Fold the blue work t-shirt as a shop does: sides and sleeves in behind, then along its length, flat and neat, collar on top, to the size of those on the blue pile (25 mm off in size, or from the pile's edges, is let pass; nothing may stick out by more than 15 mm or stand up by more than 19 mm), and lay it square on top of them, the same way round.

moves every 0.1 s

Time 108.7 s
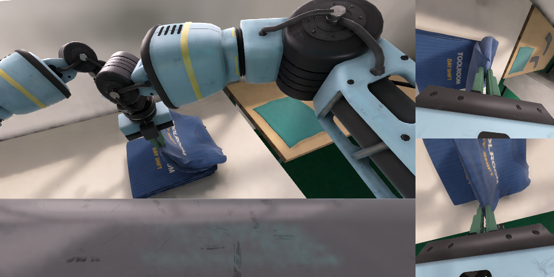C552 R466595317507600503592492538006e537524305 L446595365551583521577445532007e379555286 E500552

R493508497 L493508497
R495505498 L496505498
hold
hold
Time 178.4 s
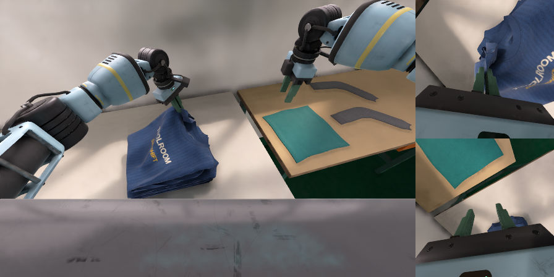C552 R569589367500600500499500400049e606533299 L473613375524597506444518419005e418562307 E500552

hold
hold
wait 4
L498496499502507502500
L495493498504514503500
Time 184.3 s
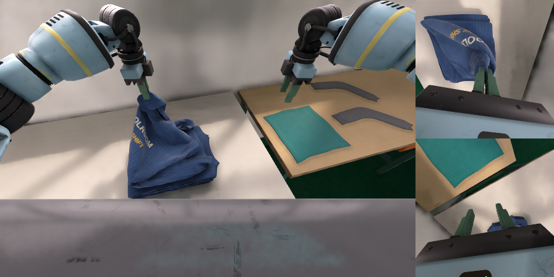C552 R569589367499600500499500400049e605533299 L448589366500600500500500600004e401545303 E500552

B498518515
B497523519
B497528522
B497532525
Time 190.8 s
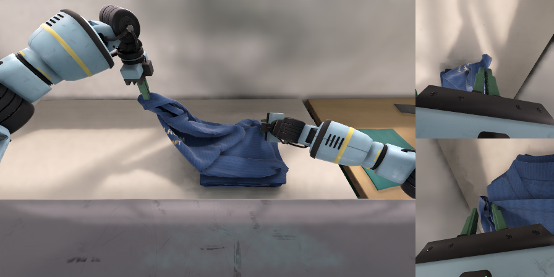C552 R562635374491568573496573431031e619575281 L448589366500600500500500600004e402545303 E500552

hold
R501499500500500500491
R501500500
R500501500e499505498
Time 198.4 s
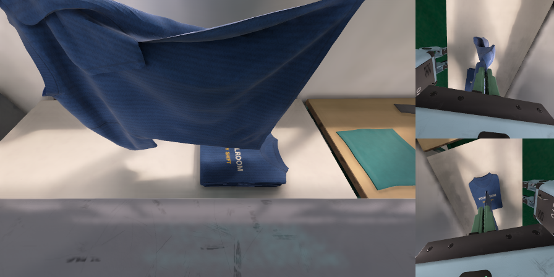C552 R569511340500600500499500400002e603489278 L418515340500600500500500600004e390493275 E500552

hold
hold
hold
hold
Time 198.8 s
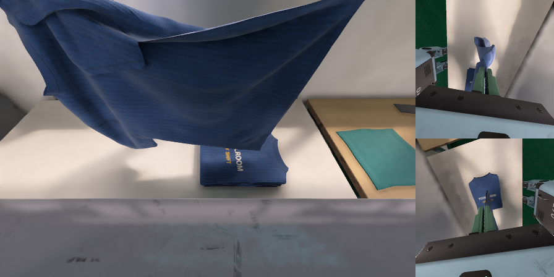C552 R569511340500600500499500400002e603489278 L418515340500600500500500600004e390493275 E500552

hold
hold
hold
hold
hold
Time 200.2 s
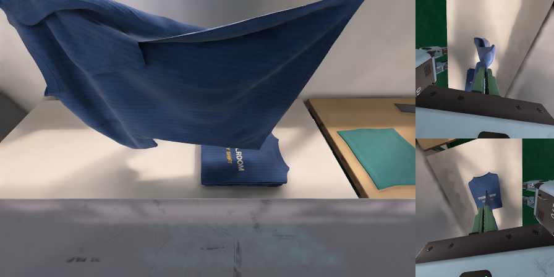C552 R569512340500600500499500400002e603489278 L418515340500600500500500600004e390493275 E500552

B496513500
B495516500
B494519500
B494522500
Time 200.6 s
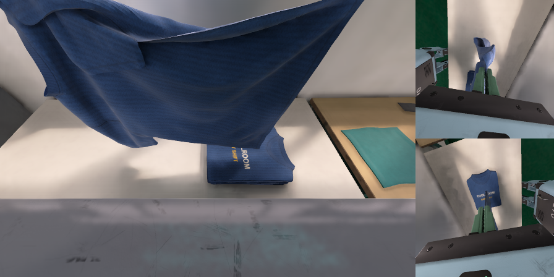C552 R569512340500600500499500400002e603489278 L418515340500600500500500600004e390493275 E500552

B493524500
B492526500
B492528500
B491531500
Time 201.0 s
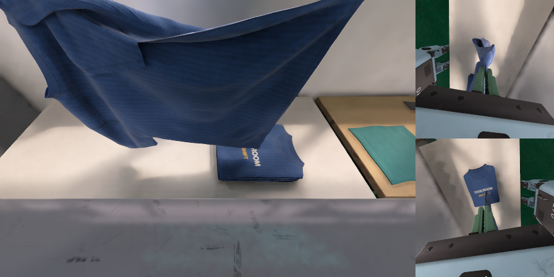C552 R569512340500600500499500400002e602489278 L418515340500600500500500600004e388493275 E500552

B491533500
B490534500
B490535500
B489536500
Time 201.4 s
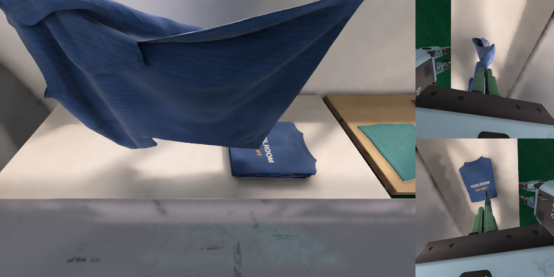C552 R569511340500600500499500400002e603489278 L418515340500600500500500600004e390493275 E500552

B489538500
B489539500
B489539500
B488539500
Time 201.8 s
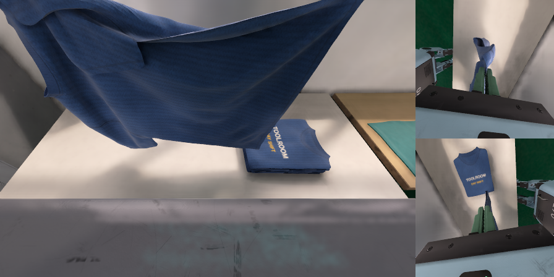C552 R569511340500600500499500400002e603489278 L418515340500600500500500600004e390493275 E500552

B488540500
B488540500
B489539500
B489539500
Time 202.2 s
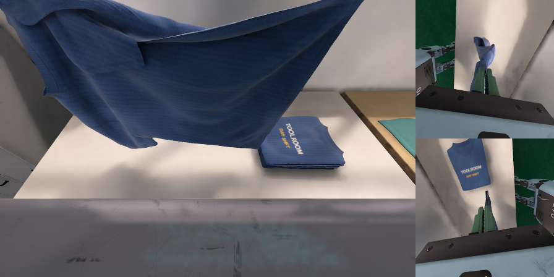C552 R569511340500600500499500400002e603489279 L418515340500600500500500600004e390493275 E500552

B489538500
R501500500 B489537500
B489536500
B490535500
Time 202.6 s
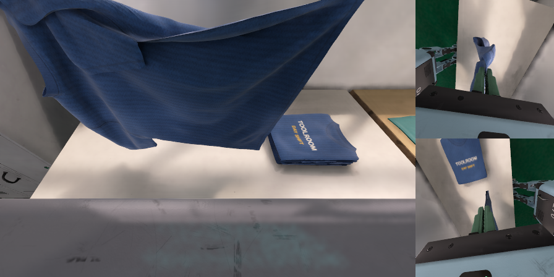C552 R569511340500600500499500400002e603489278 L418515340500600500500500600004e390493275 E500552

B490534500
B491532500
B491530500
B492527500
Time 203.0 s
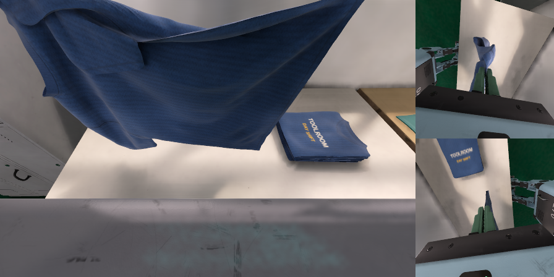C552 R569511340500600500499500400002e603489278 L418515340500600500500500600004e390493275 E500552

B493525500
B494523500
B494521500
B494518500
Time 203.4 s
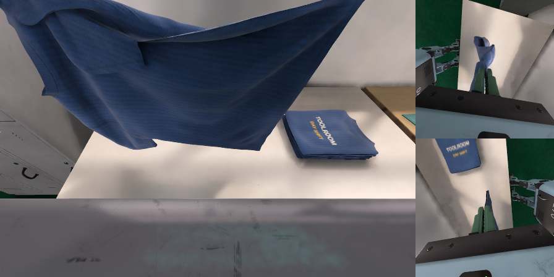C552 R569511340500600500499500400002e603489278 L418515340500600500500500600004e390493275 E500552

B495515500
B497512500
B498510500
B498507500
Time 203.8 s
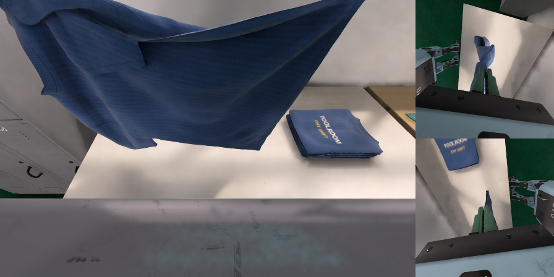C552 R569511340500600500499500400002e603489278 L418515340500600500500500600004e390493275 E500552

hold
hold
hold
hold
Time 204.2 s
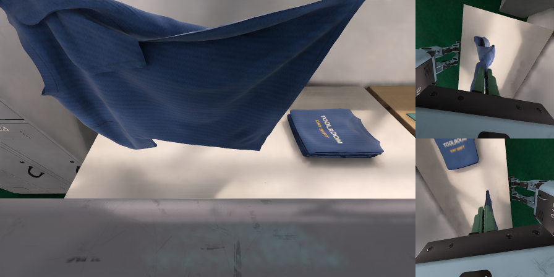C552 R569511340500600500499500400002e603489278 L418515340500600500500500600004e390493275 E500552

hold
hold
hold
hold
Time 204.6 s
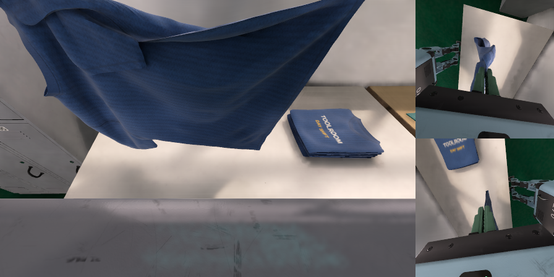C552 R569511340500600500499500400002e603489278 L418515340500600500500500600004e390493275 E500552

hold
hold
hold
hold
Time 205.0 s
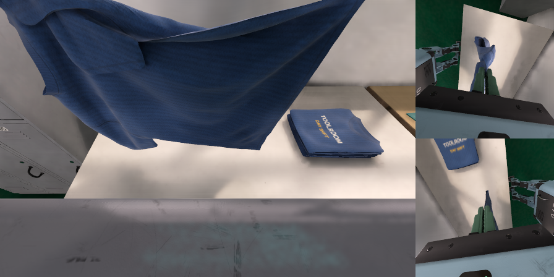C552 R569511340500600500499500400002e603489278 L418515340500600500500500600004e390493275 E500552

hold
hold
hold
hold
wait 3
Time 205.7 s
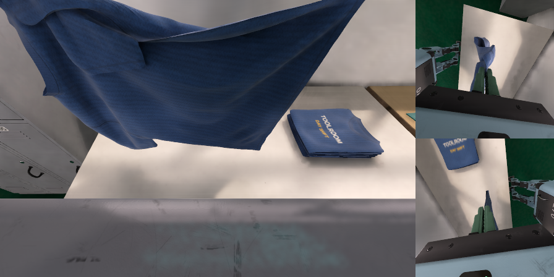C552 R569511340500600500499500400002e603489278 L418515340500600500500500600004e390493275 E500552

R502506513502500500500 L501506513502500500500
R503512527504500500500 L501512527504501500500
R504516534505500500500 L501516534505501500500
R503515534505500500500 L501515534506500500500
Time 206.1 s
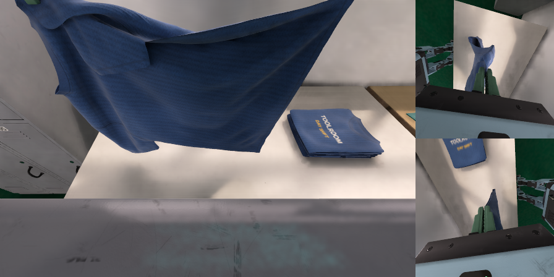C552 R570516349500600505499505400002e601492282 L418520349500600504501496600004e393495280 E500552

R503514532506500500500 L501514532506499500500
R503514530506500500500 L501514531506500500500
R504515531506500500500 L502514532506500500500
R504515532505500499500 L502515533506500500500
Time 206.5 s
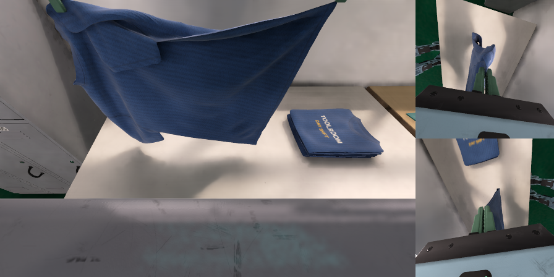C552 R572523364500599514500514401002e597496288 L419527365500599513500487599004e398498287 E500552

R504515533505500499500 L501515533506500500500
R503515532506500500500 L501515533506500500500
R503514531506500500500 L501514532506500500500
R504514531506500500500 L501514532506499500500
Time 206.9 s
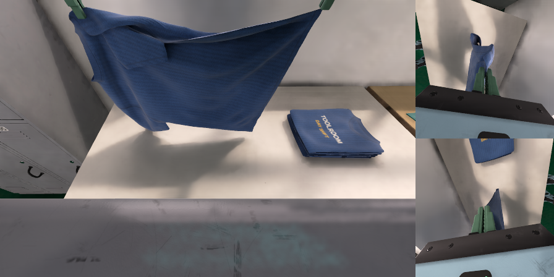C552 R573529376500598520500520402002e591501295 L420532377500598520501480598004e405503294 E500552

R504515532506500500500 L501515532506499500500
R503516530506500500500 L501517529506500500500
R502522514 L500522514
R501529496501501499500 L500527496501500500500e476503491
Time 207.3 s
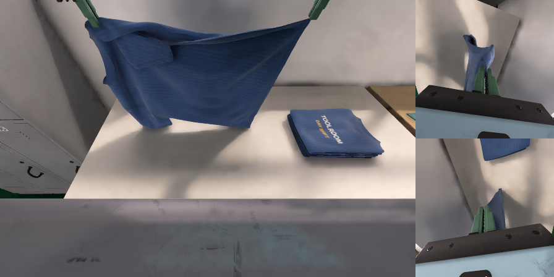C552 R575539387500596527500527404002e587506299 L420542387500596527501473596004e410509299 E500552

R501533485 L500530485
R500533483499500500500 L500530483499500500500
R500535485e525506491 L500532485
R500536488498500501500e520506492 L500533487498500500500
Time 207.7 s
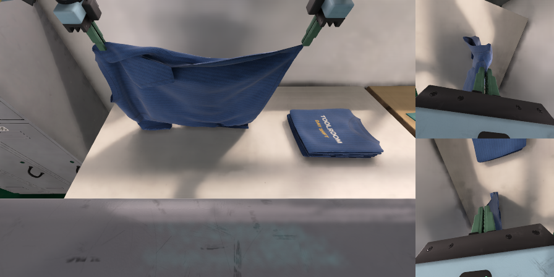C552 R574553381501597526500526403002e600509295 L420556381500597526501474597004e398510294 E500552

R500534487498500501500 L500532487
R500534486498500500500 L500531486499500499500
R500534485 L500532485
R500534486499500500500 L499532486499500500500
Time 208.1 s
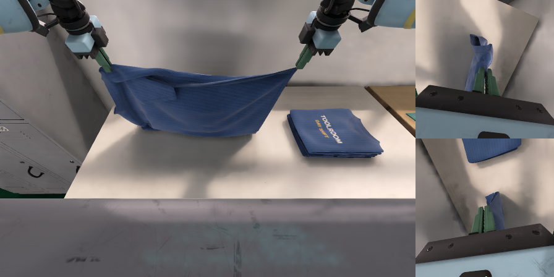C552 R574568375500597524499524403002e607513293 L420570375500597524501476597004e390515291 E500552

R500534487499500500500 L499532487498500500500
R501535487499500500500 L500532487e491507496
R500534487499500500500 L500532486499499500500
R500534486499500500500 L500531486
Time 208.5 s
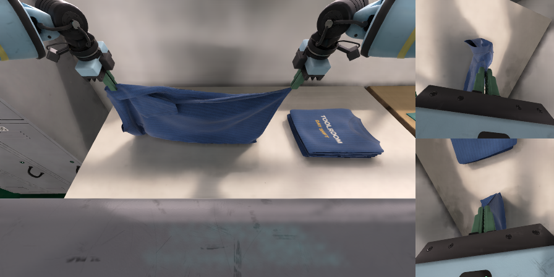C552 R574583369500597522499522403002e612518291 L420584369500598522500478598004e386518289 E500552

R500534486499500500500 L500532486499500500500
R500534486499500500500 L500531486
R500530482 L500527482
R500527477501500500500 L500524478501500500500
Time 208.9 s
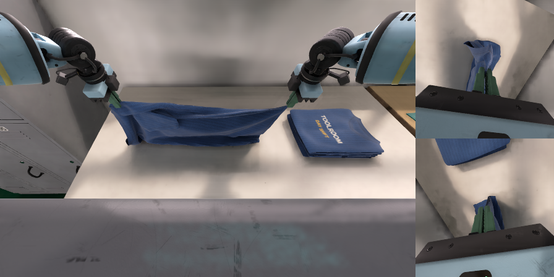C552 R574596363501598521499521402002e616523289 L420596363500598521500479598004e382523287 E500552

R500524475e513504489 L500522476e484511488
R500525474501500500500e514509489 L500522476501500500500e484514488
R500525475502500500500e516516489 L499522477502500500500
R500525475e515517489 L500522477502500500500
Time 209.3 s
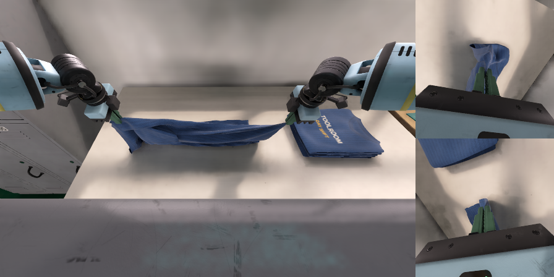C552 R574607352500597524499524403002e623527285 L420605353500597524500476597004e375528281 E500552

R500525475501500500500e514519489 L500522477502500500500
R500525475502500500500e513519489 L500522476e487517487
R500526475502500500500e512518489 L499523476501500500500
R500525475502500500500e512521488 L499522477502500500500
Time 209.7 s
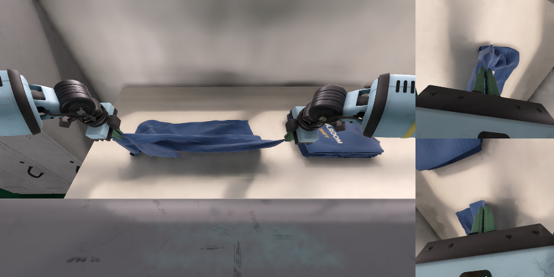C552 R574618341500597526499526403002e628535280 L420615343500597526501474597004e370534276 E500552

R500524475 L500521477502500500500
R501525475502500500500e509520488 L500522476502500500500e491516488
R500525476e509521488 L499523477e491519487
R500526475502500500500e508520488 L499523477502499500500
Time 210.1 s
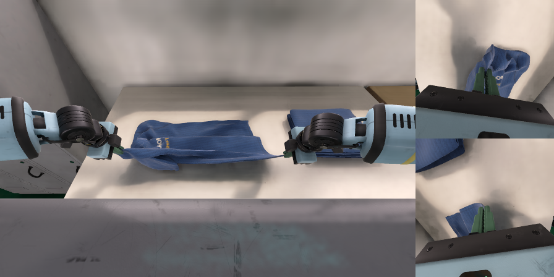C552 R574630329500596529499529404002e632544275 L420626332500596528500472596004e366540271 E500552

R500525475e507520488 L500522477
R500525475502500500500e506520487 L500522476502500500500
R500526475502500500500e506522486 L500522477
R500525475502500500500e506524484 L499522477502500500500e494518487
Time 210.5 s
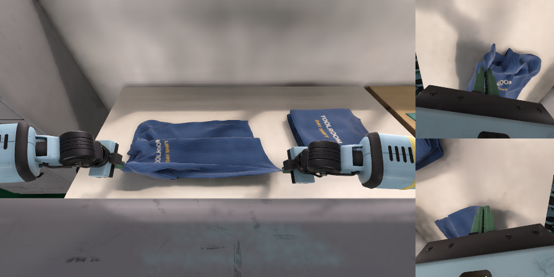C552 R574641318500595531500531405002e635553270 L420636322500595531500469595004e364545267 E500552

R500526474502500500500e505525483 L499523476502500500500e494520486
R500524475e504523482 L499522476502500500500
R500525475502500500500e503522482 L500522477502500500500
R501524477e502519484 L500521478502500500500
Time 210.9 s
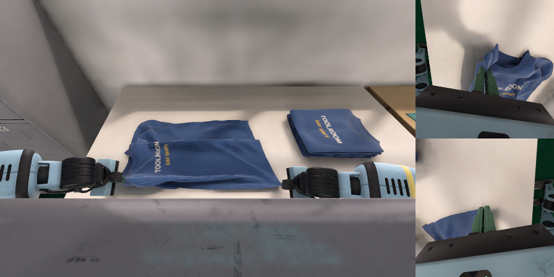C552 R574650309500594533500533406002e637563262 L420645313500594533500467594004e362552262 E500552

R500515485501500500500e501512490 L500513486e498510494
Le499505496
hold
hold
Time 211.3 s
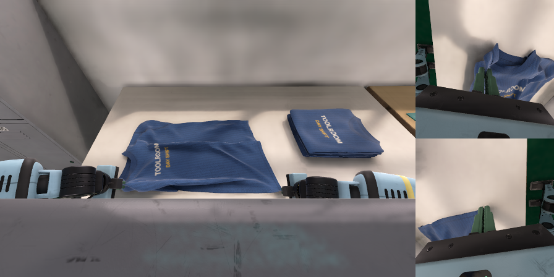C552 R574654305500594534500534406002e637566260 L420648309501594534500466594004e361554260 E500552

hold
L500500500
R500501500 L500500501
R500501501 L500501501
hold
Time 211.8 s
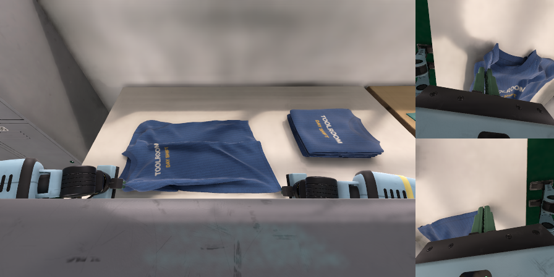C552 R574654305500594534500534406002e637566260 L420648309501594534500466594004e361554261 E500552

hold
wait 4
R500500499500500500514
R500499498499500500526
R501498498e501502496
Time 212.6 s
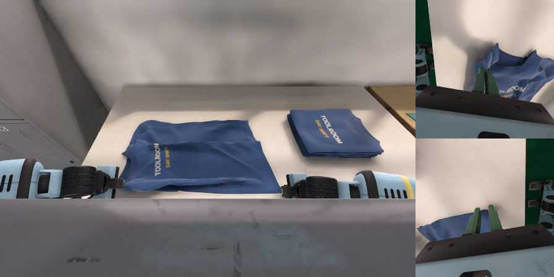C552 R574654304500594534500534406018e637566260 L420648309501594534500466594004e361554261 E500552

R500496499498500500516e501502495
R500490500495499500500
R499483501492498499506
R498480501490498499500
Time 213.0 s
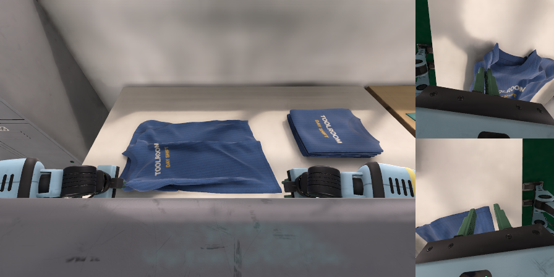C552 R574649304500597525502525403040e638565260 L420648309501594534500466594004e361554261 E500552

R497480504489498500500
R494485514490496500500
R490491526491495499500
R487493532492494499500
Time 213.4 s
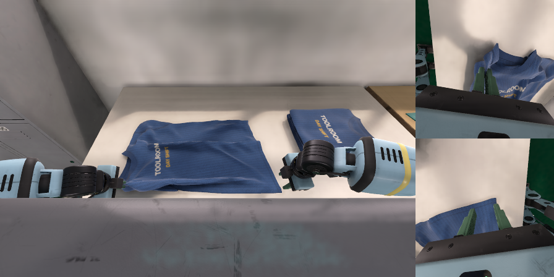C552 R571643310500599512507512401040e634563267 L420648309501594534500466594004e361554261 E500552

R487495532492494499503
R488502528494495500500e481502528
R490509524496495500500
R492512523497495500500
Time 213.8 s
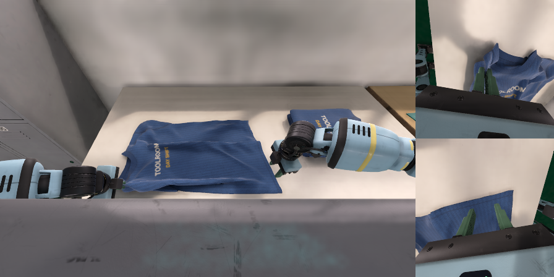C552 R566645323500600502516502401043e626564278 L420648309501594534500466594004e361554261 E500552

R492511522497496500500 L500499501
R494507513
R498503504
hold
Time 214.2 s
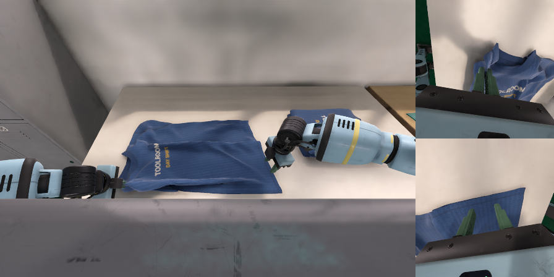C552 R564647328500600500518500402043e621566283 L420648309501594534500466594004e361554261 E500552

hold
hold
R500506504
R499512509500499500500
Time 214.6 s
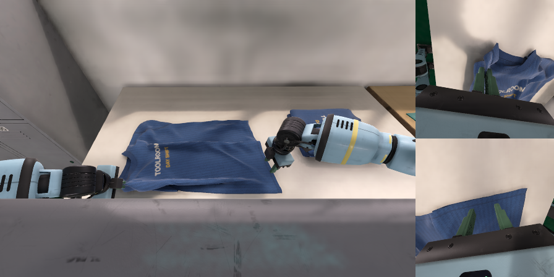C552 R564649329500600500519500402043e621567283 L420648309501594534500466594004e361554261 E500552

R499515510
R499514509
R499511506
R499508502
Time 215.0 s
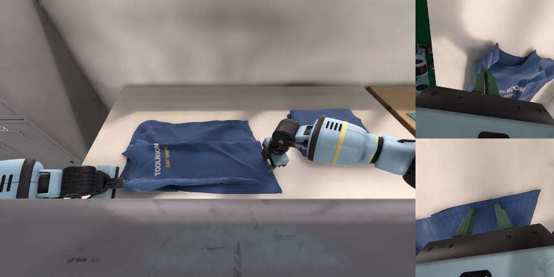C552 R563654332500600500519500402043e618570285 L420648309501594534500466594004e361554261 E500552

R501506500
R501506500
hold
R499501500500500500497
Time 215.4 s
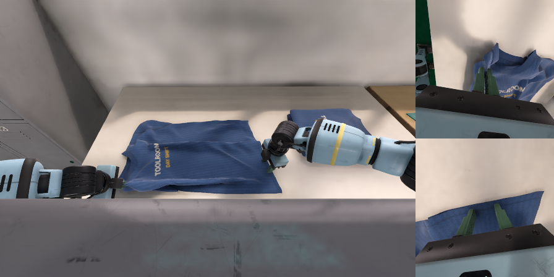C552 R564656332500600500519500402043e617571285 L420648309501594534500466594004e361554261 E500552

R500500500500500500508
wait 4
R500501500
R500502500
R500503500
hold
R500503500 L500500500
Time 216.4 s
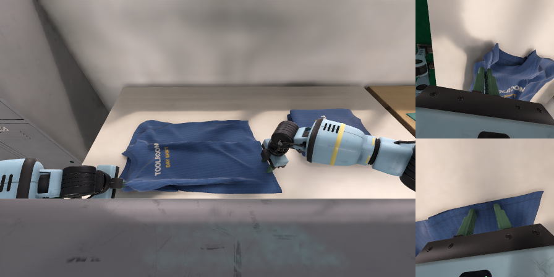C552 R564656333500600500519500402041e617571286 L420648309501594534500466594004e361554261 E500552

hold
R500503500500500500494
hold
hold
hold
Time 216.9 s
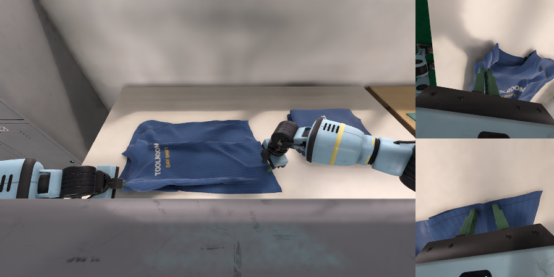C552 R564656333500600500519500402035e617571286 L420648309501594534500466594004e361554261 E500552

R500503500500500500496
hold
hold
hold
R500503499500500500494
